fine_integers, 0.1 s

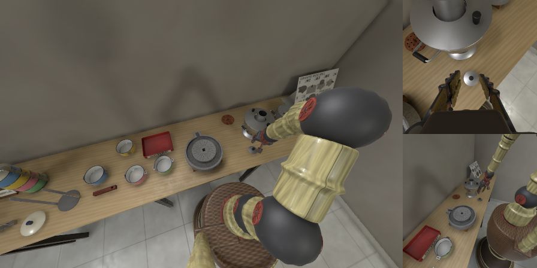R 425 -270 148, 33 -23 -92, -58 -82 0, 50. Head -9 57. Camera 42 179 943, 53 -8 -84, -15 -99 0
42486,-26968,14787,28206,-8964,5939,4979,-1494,10014

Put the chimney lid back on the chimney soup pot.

41690,-26654,10985,28190,-8949,5895,4982,-1500,10014
